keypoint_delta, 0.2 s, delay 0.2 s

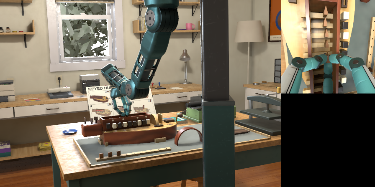R -90 346 1677, 28 95 -12, -16 -8 -98, 5, tips 0 -11 151, 10 6 151, -9 5 152. Base. Camera 503, 0 14 99, 100 3 0

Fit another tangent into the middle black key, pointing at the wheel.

R501512501497501494499501504t500505497i494495497m507496496 B500500500
